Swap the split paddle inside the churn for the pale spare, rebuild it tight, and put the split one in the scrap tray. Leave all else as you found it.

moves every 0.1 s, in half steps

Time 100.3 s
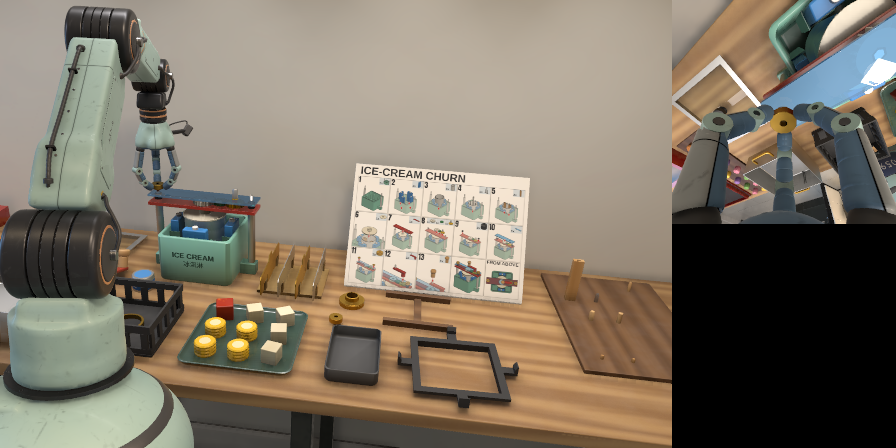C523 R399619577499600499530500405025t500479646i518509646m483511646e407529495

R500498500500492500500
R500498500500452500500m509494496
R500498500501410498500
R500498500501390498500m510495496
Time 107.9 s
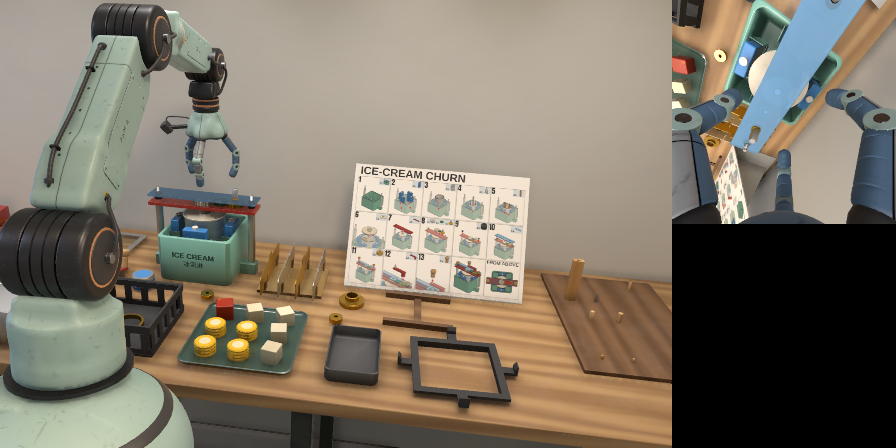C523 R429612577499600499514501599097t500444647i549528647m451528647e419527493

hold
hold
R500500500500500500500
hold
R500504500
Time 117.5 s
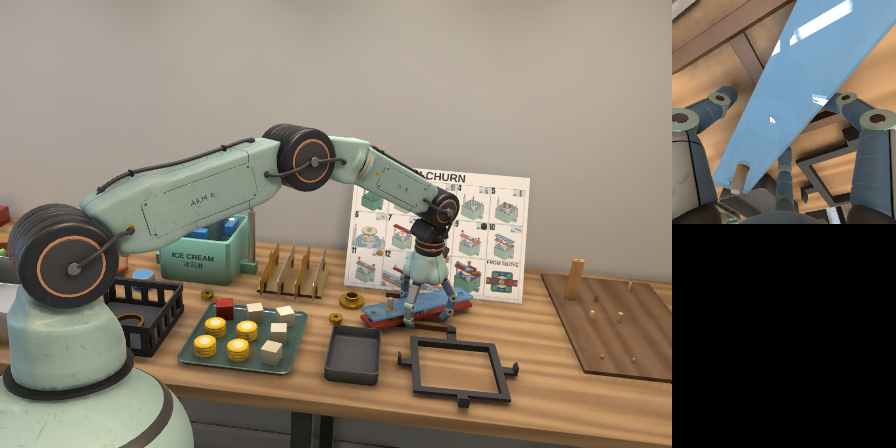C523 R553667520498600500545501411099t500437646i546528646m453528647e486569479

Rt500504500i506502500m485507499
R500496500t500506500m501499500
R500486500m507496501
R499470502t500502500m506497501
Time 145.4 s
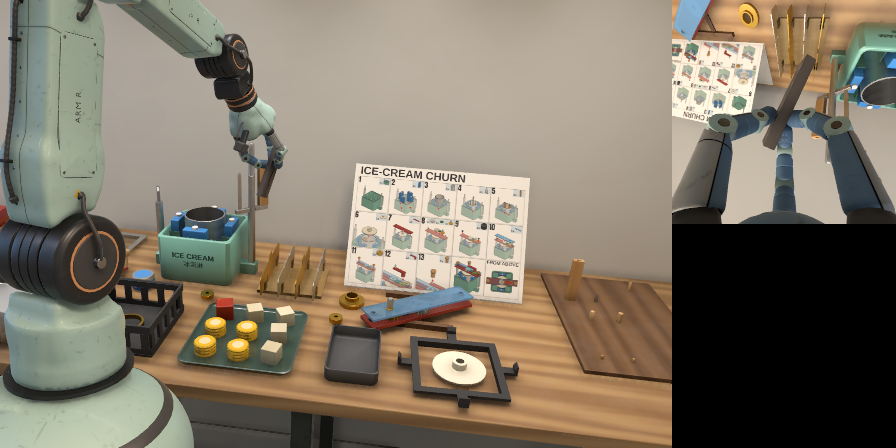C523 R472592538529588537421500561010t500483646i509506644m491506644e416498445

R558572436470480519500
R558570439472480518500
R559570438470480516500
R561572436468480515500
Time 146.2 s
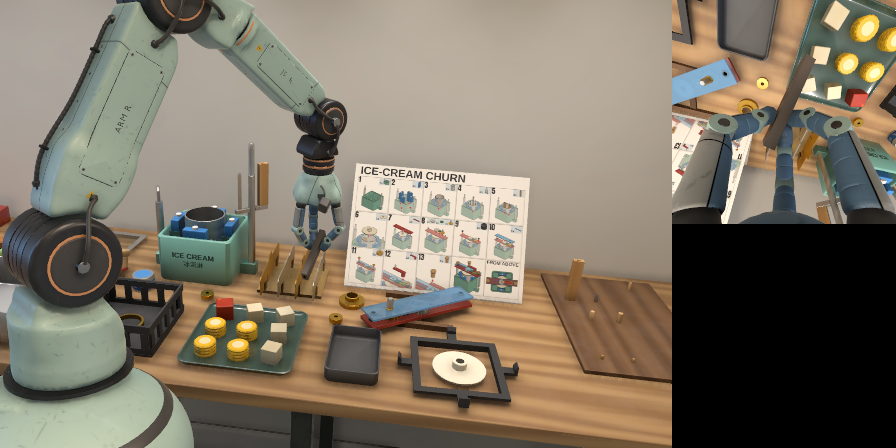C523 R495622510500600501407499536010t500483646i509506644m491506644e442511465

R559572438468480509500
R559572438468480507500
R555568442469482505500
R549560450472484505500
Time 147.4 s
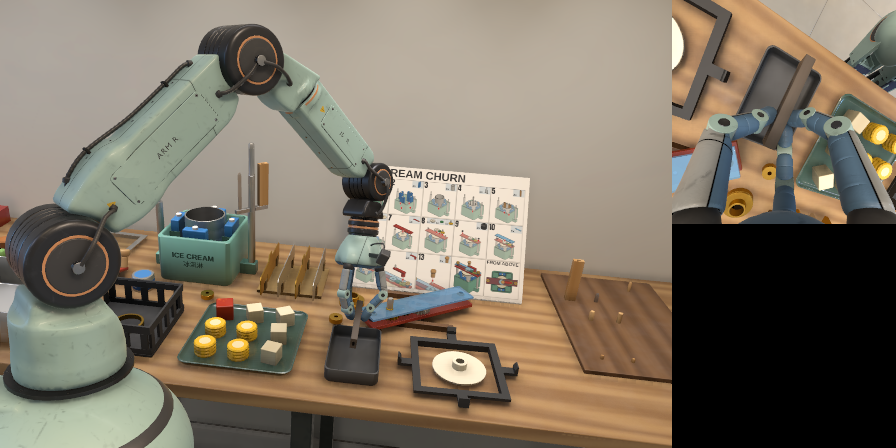C523 R515648487494592461401499513010t500483646i509506644m491506644e464531476

R500530500
R500550500503500500500
R500564500503500500500
R500556500503498500500
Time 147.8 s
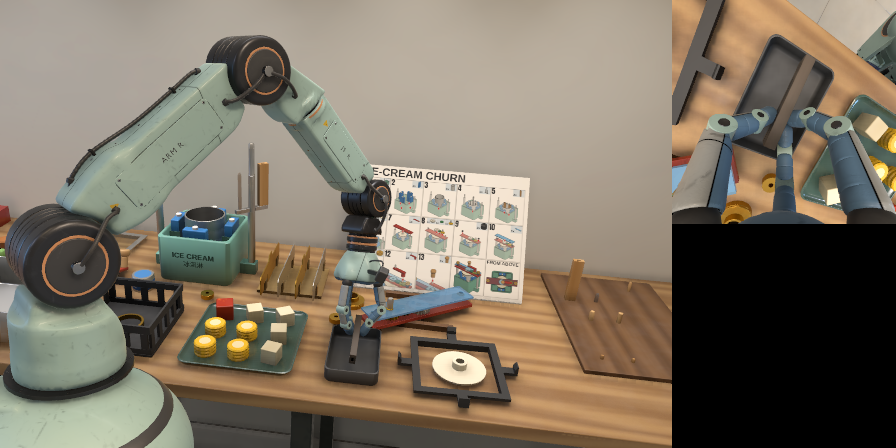C523 R515658487494593463401499512010t500483646i509506644m491506644e468536478

R500536500t500508496i500496499m500496499
R498518499t500503499i500498500m500498500
Rt500499500i501500500m499501500
R500502500t500497500i503501500m497502500
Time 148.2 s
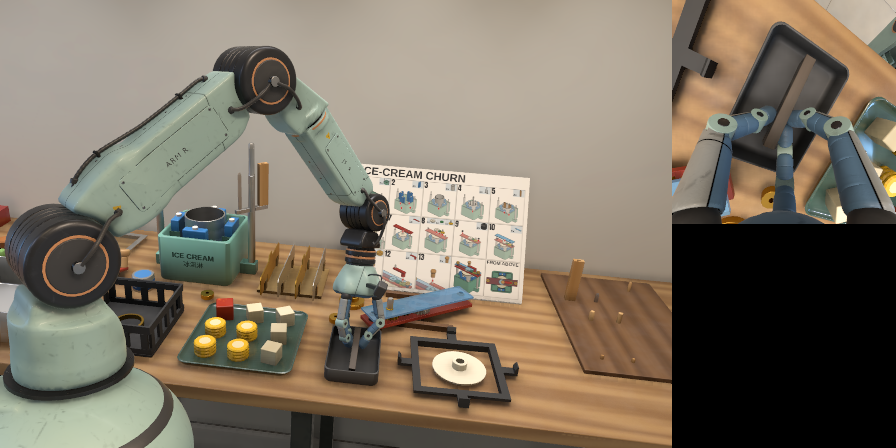C523 R515663487495593464401499511011t500482647i509506644m491507644e469539479

Rt500495499i505502500m495502500
Rt500495499i509504501m492503501
Rt500497500i508504502m493503502
Rt500500501i506503502m494502502
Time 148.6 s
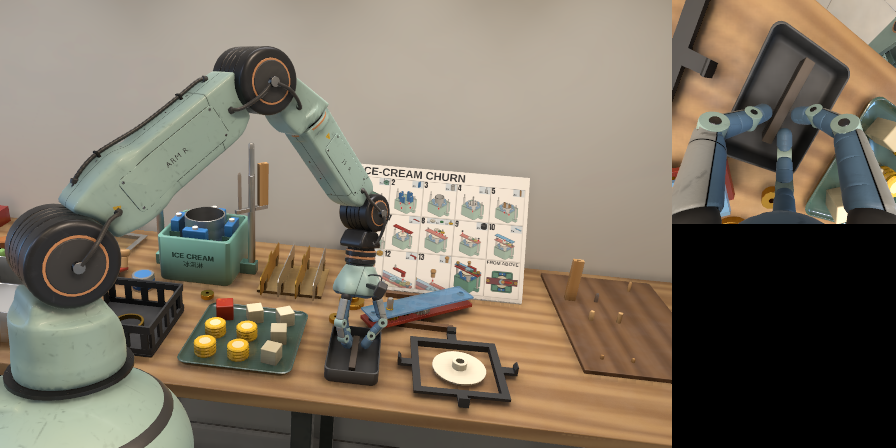C523 R515663487495593464401499511025t500476646i516510645m484510645e469539479

hold
R500498500m498501501
R500486500
R500472500
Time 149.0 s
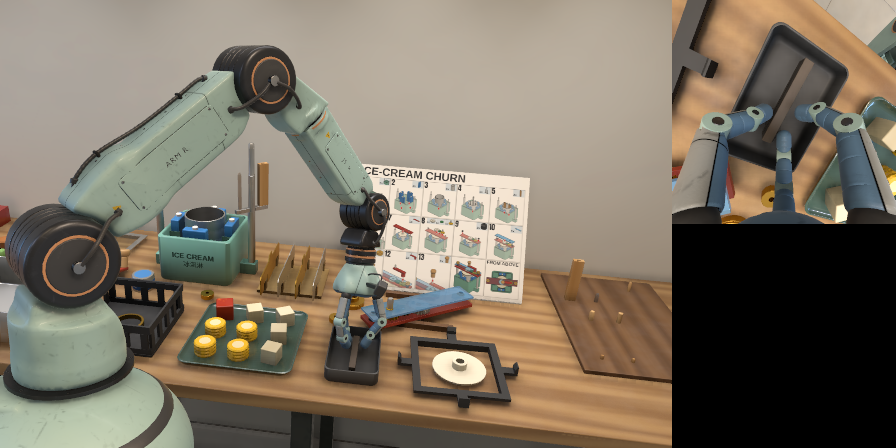C523 R515663487495593464401499511029t500477647i519511646m481511646e469538479

R500448503
R501430508503502500500t500497500i503502500m497502500
R503428527508506499500
R506434548514512499500i503502500
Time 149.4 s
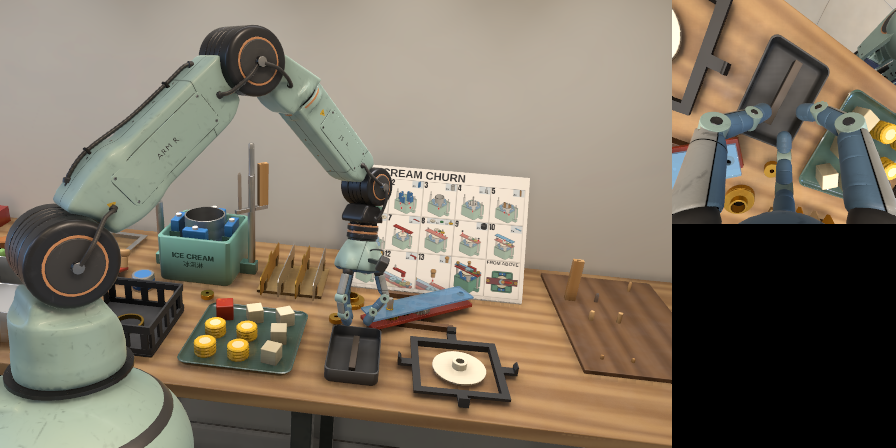C523 R516651488495594466401499512032t500476647i520512646m479512647e464531475

R511436570518516497500
R513434586522518496500
R515432592526520494500
R514434588526520494500
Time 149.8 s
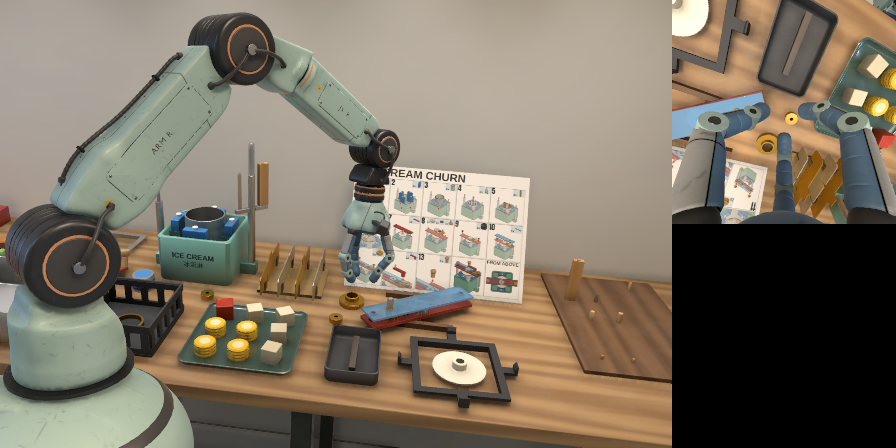C523 R519634508495599484404500527036t500474647i522513646m478513647e461527474

R510442580524516494500
R509450569520514496500
R508464549514510496500
R505480528508506497500
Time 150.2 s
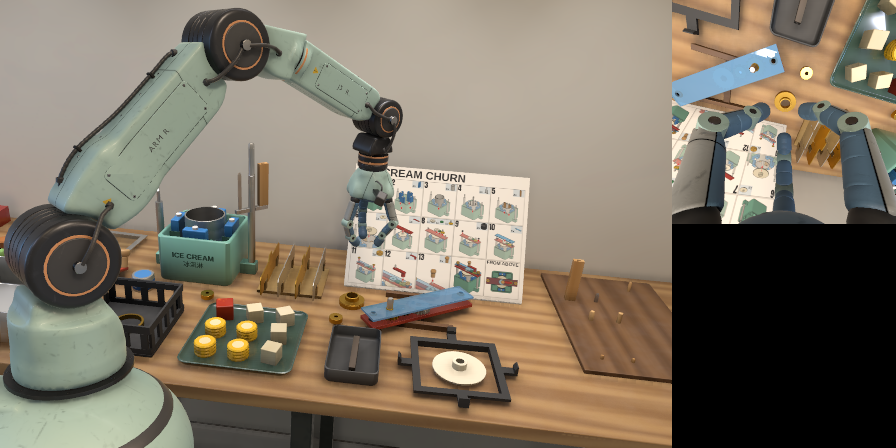C523 R521623523498600498407499537036t500474647i522513646m478513647e459526475

R502492513
hold
hold
hold
B499500500
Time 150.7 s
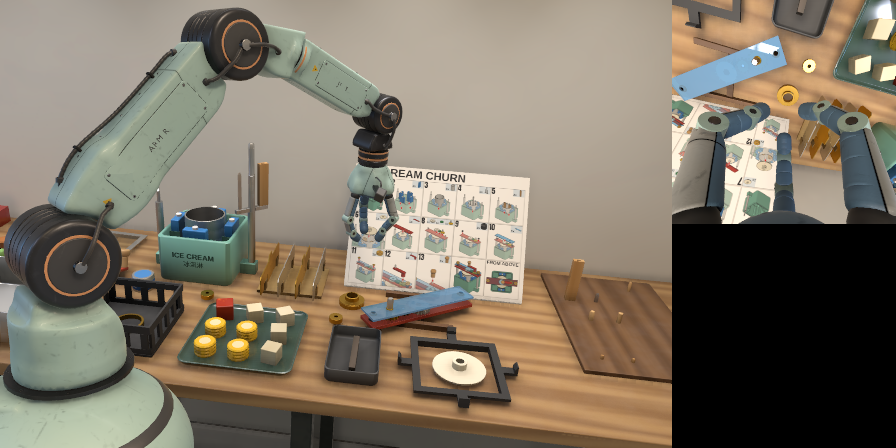C523 R521622525499600500407499538036t500474647i522513646m478513647e459526475

B494499502
B485498505
R501498496 B474496508
B463495510
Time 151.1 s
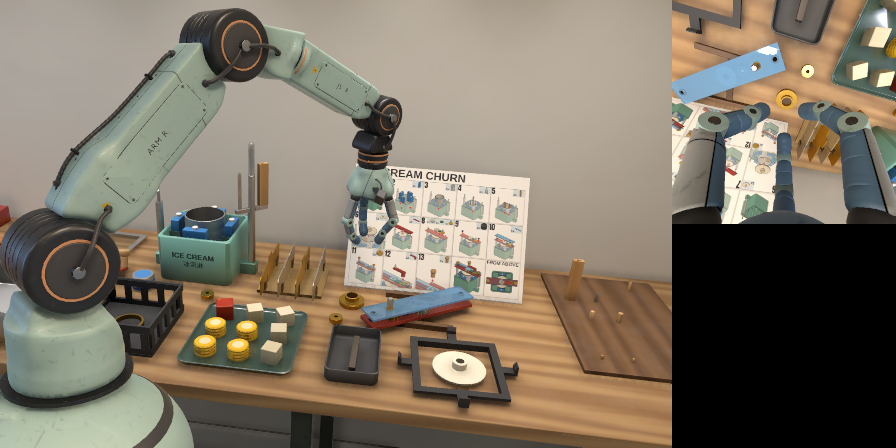C523 R521623521499600499407499536036t500474647i522513646m478513647e459526469

B455493513
B448492516
B442491518
R501500498 B437491518
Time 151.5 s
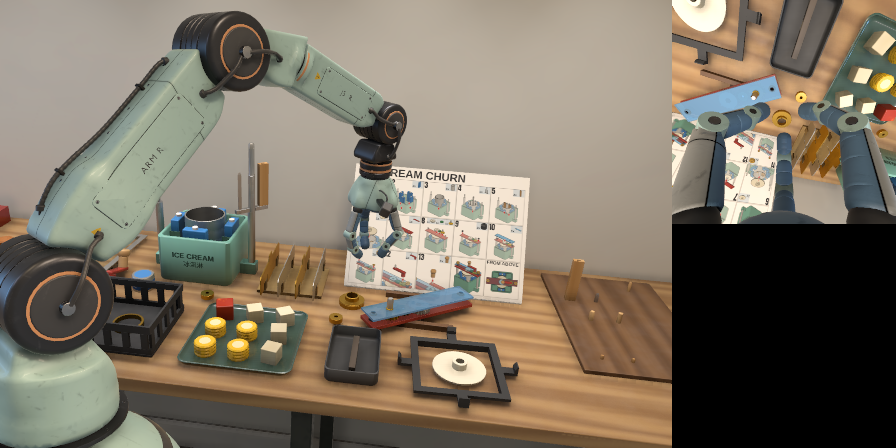C523 R522622503499600499405499532036t500474647i522513646m478513647e462526449

B436490519
B435490519
B436490519
B439491518
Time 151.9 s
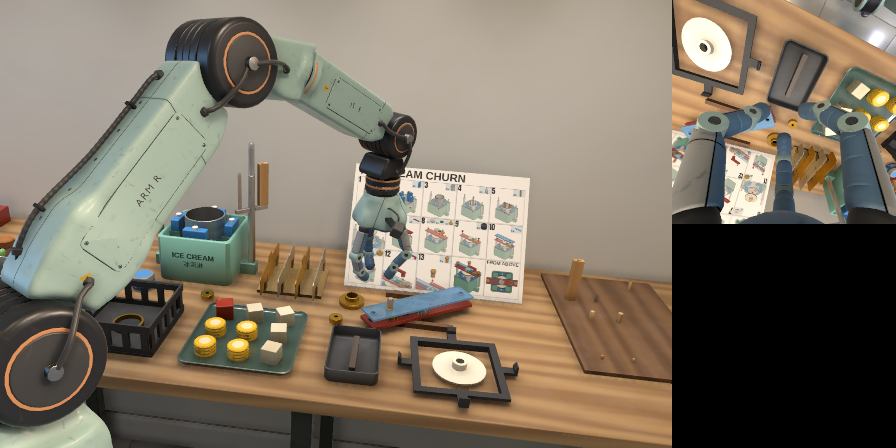C523 R523622484499600499404499527036t500474647i522513646m478513647e467526424

B445492517
B453493515
B461494512
R499502504500500500500 B470495509
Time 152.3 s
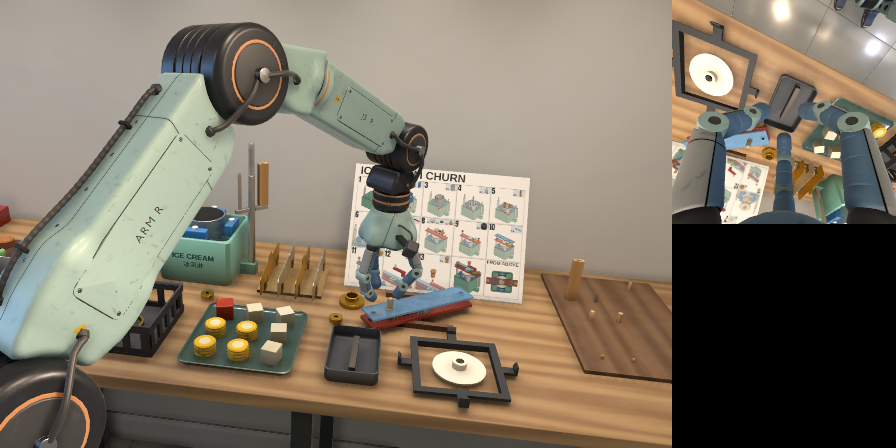C523 R526622465499600500402499522036t500474647i522513646m478513647e472526405

B480497506
B490499503
B498499501
B501498500
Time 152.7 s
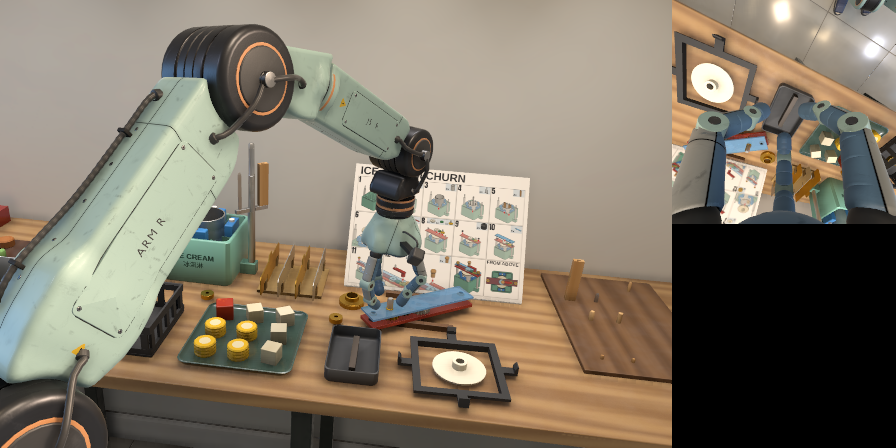C523 R526622460499600500402499521036t500474647i522513646m478513647e473526400

B500495500
B499493500
B499491501
B500489501
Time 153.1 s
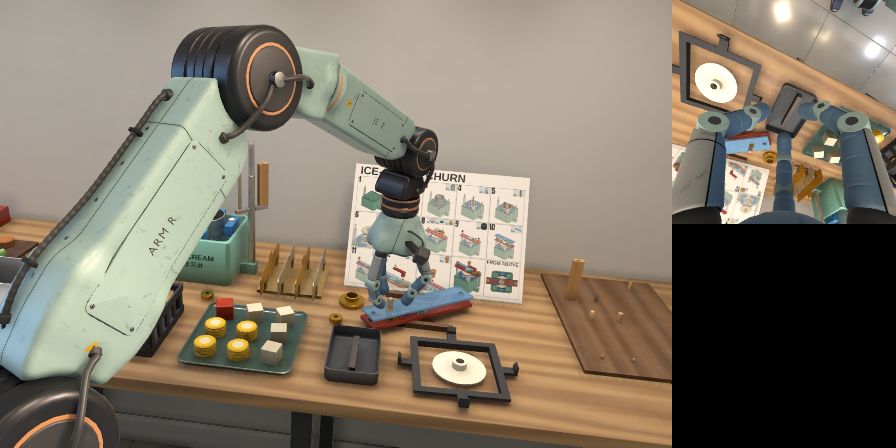C523 R529622461499600500402499521036t500474647i522513646m478513647e476526401

B500486501
B500484501
B500483502
B500481502
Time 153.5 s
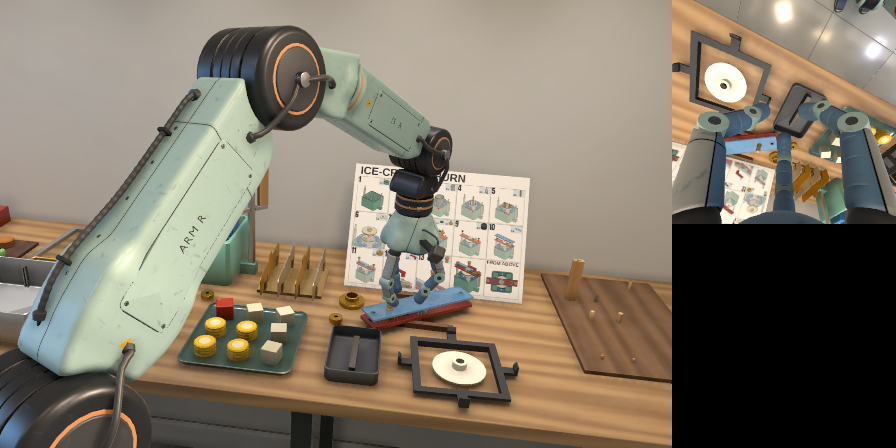C523 R535622463499600500402499520036t500474647i522513646m478513647e482526403

B500479502
B500477502
B499475502
B499473502
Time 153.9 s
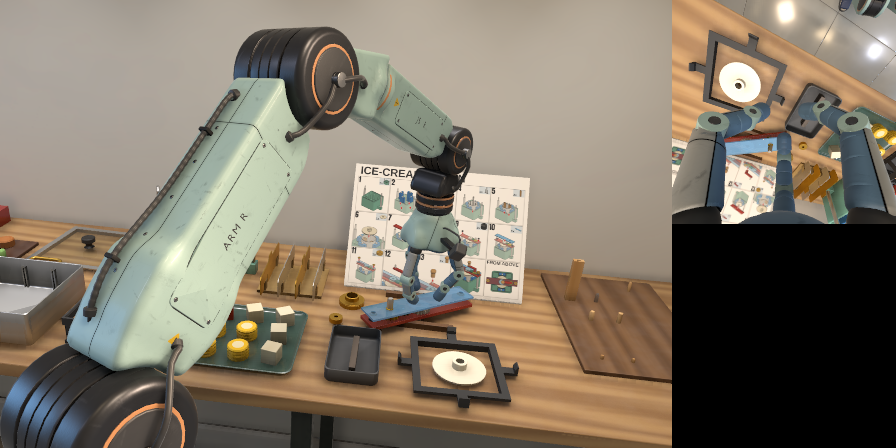C523 R544622466499600500402499520036t500474647i522513646m478513647e492526405

B500472502
B500470502
B500469503
B500467503
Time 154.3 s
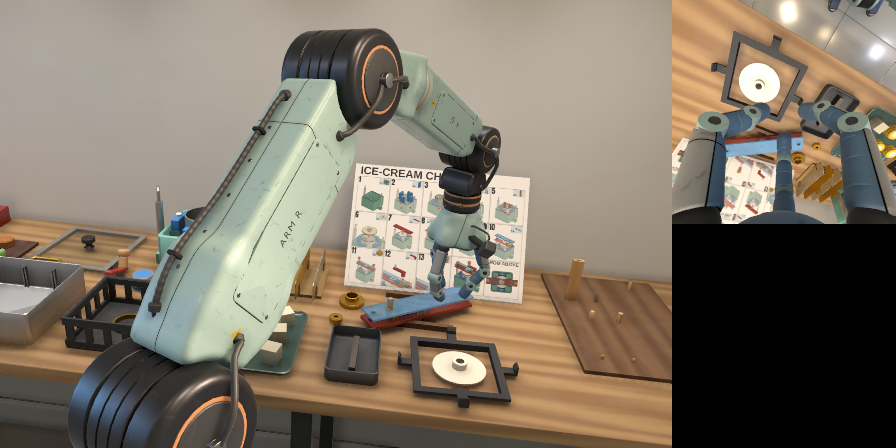C523 R556622470499600500402499519036t500474647i522513646m478513647e504526408

B500466503
B500465503
B500464503
B500463503
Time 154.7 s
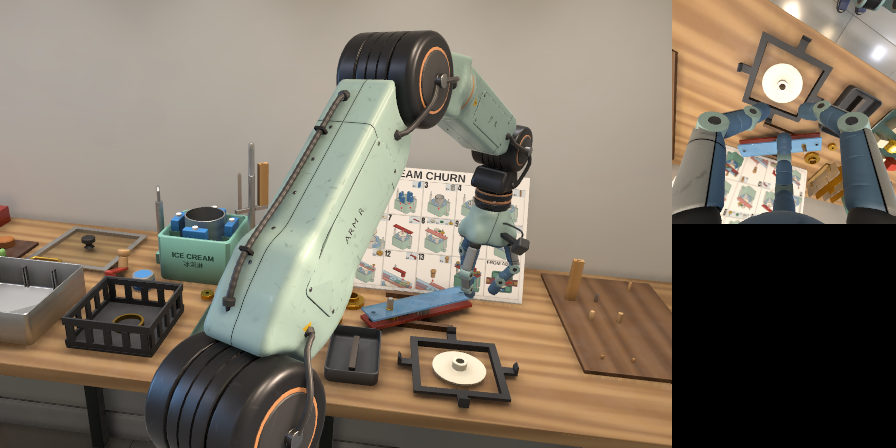C523 R570622474499600500402499518036t500474647i522513646m478513647e519526412

B500462503
B500462503
B500461503
B500461503
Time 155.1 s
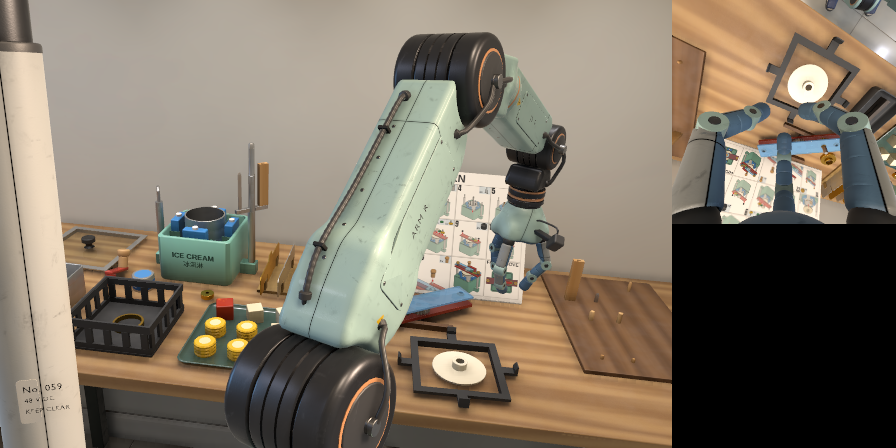C523 R585622479499600500401499517036t500474647i522513646m478513647e535526417

B500461503
B500460504
B500460504
B500460503
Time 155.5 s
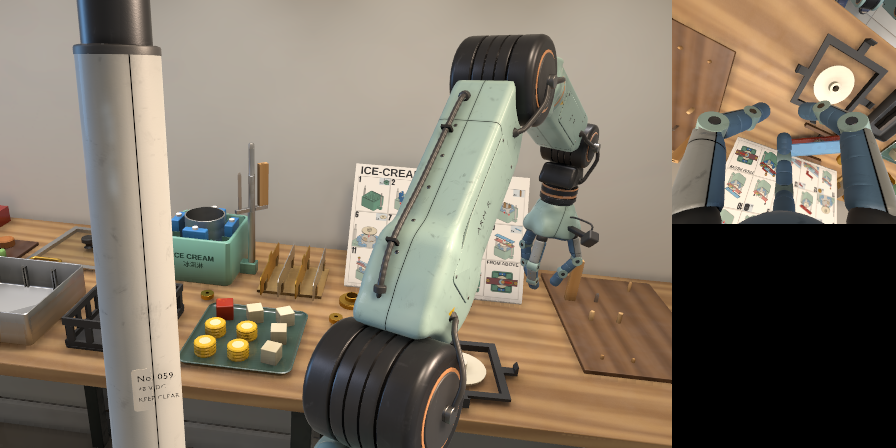C523 R601622485499600500401499516036t500474647i522513646m478513647e551526422

B500461503
B500461503
B500461503
B500461503
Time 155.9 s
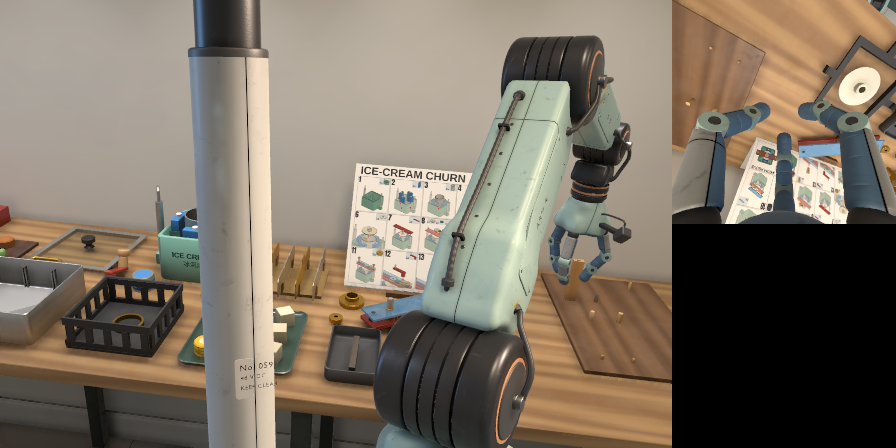C523 R615622490499600500401499515036t500474647i522513646m478513647e567526427

B500462504
B500463504
B499464503
B499465502
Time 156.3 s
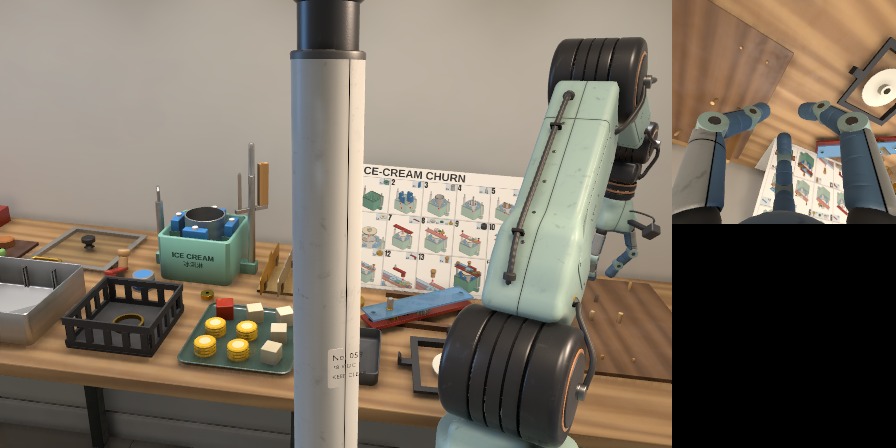C523 R631622496499600500401499514036t500474647i522513646m478513647e582526432

B500466503
B500467503
B500468503
B500470502
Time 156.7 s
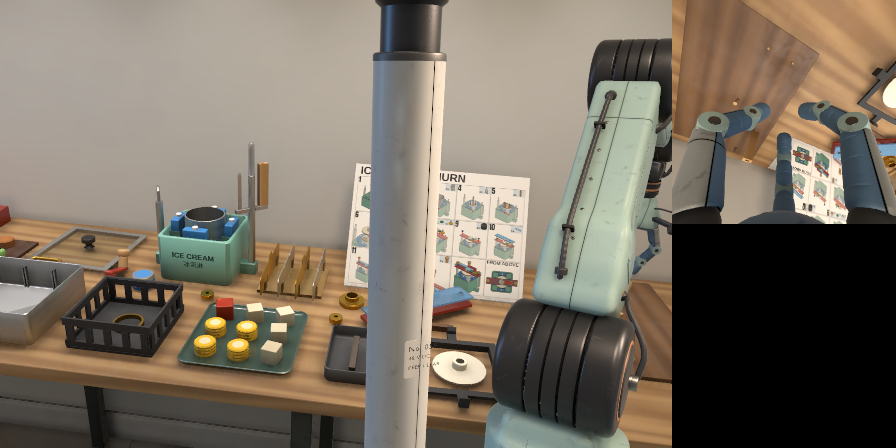C523 R644622501499600500401499513036t500474647i522513646m478513647e596526436

B500472502
B500473502
B500475502
B500476502
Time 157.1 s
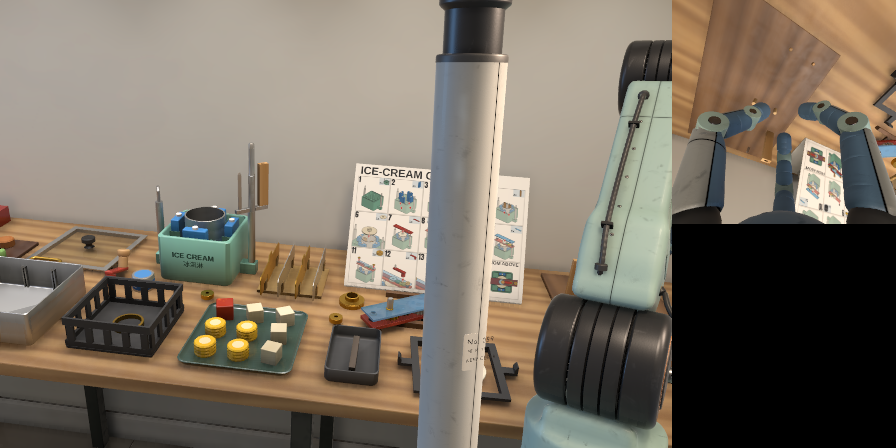C523 R654622504499600500401499513036t500474647i522513646m478513647e607526440

B500478502
B500480502
B500483502
B500484501
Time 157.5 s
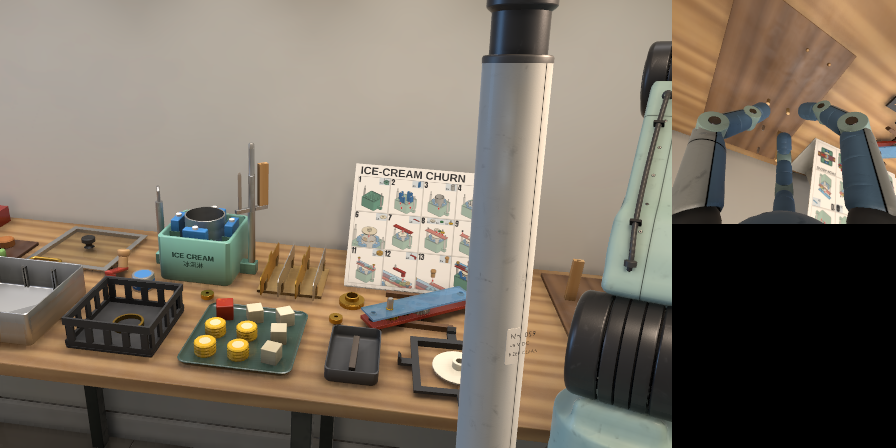C523 R663622508499600500401499512036t500474647i522513646m478513647e615526443

B500486501
B500489501
B500491501
B500493501
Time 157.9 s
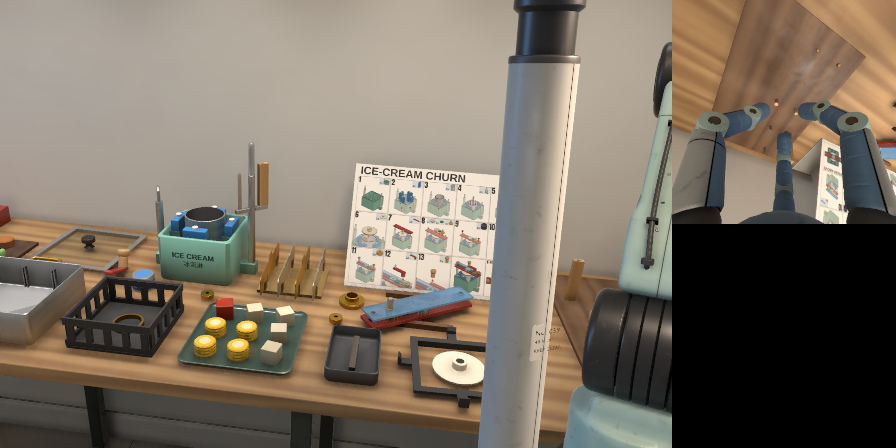C523 R667622510499600500401499512036t500474647i522513646m478513647e620526445

B500495500
B500497500
hold
hold
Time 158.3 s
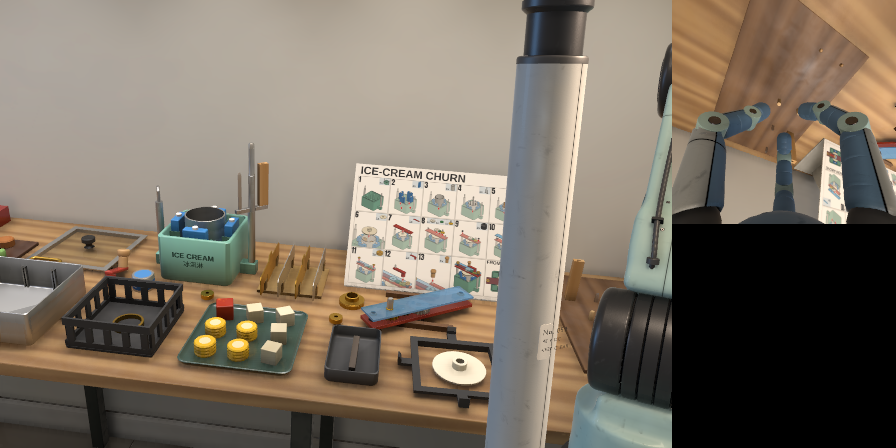C523 R669622510499600500401499512036t500474647i522513646m478513647e622526445

R492502512
R485508529
R471514555
R459520578
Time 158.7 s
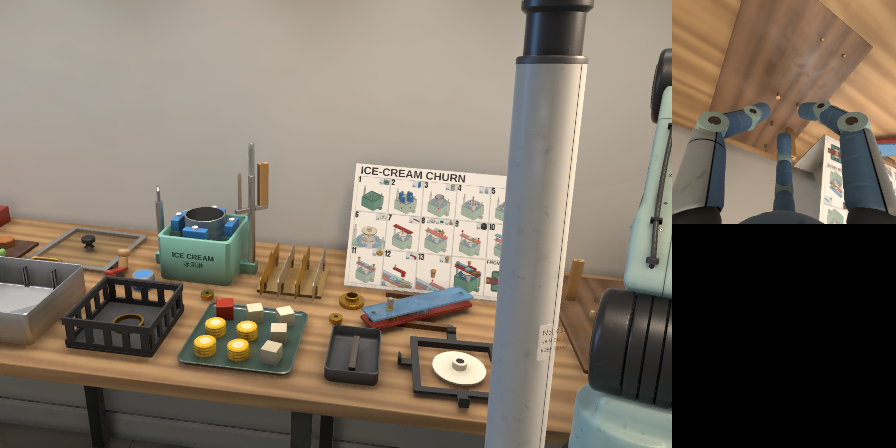C523 R665624517499600499401499512036t500474647i522513646m478513647e621529449

R449524596
R444526605
R445526600
R454522587
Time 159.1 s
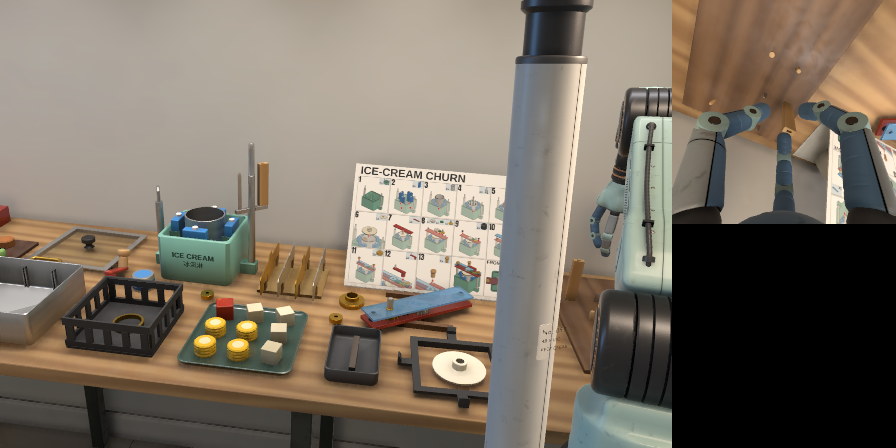C523 R654629538499600499401499512036t500474647i522513646m478513647e619546462

R468516562
R480510538
R491504516
hold
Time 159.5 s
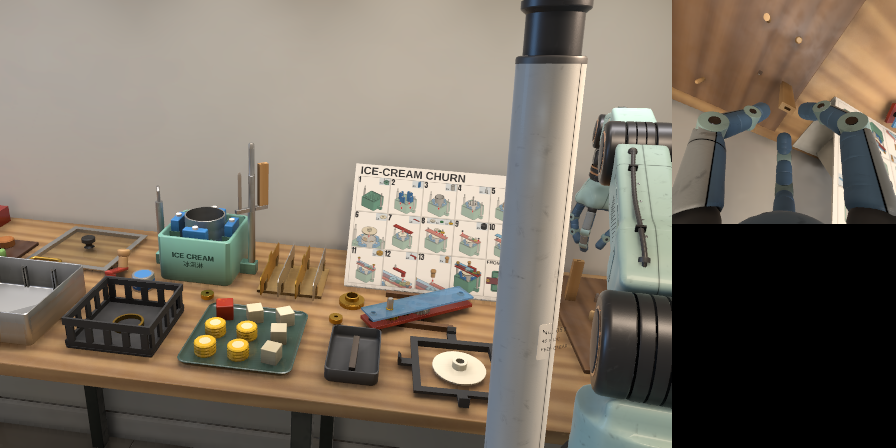C523 R649632548499600499401499512036t500474647i522513646m478513647e618558468

hold
hold
R502500501500510500500
R500502500500524500500
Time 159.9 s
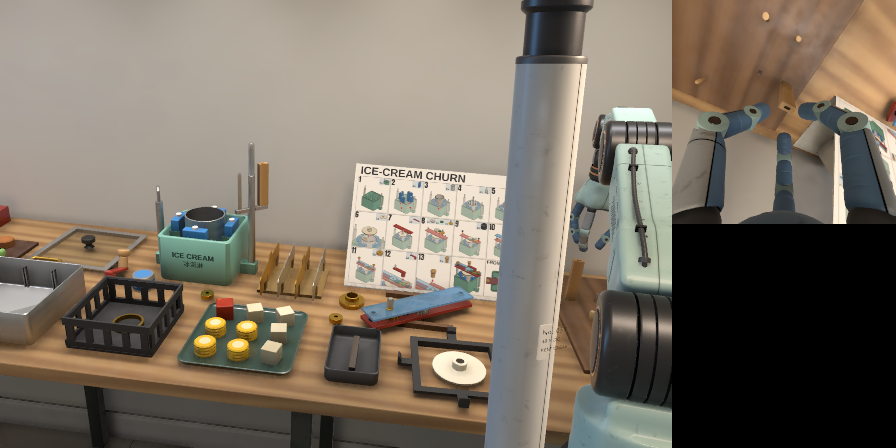C523 R649632548499600499401499515036t500474647i522513646m478513647e618558468

R499504502501544498500
R496504502503564500500
R496506502502582501500
R497506500500594500500
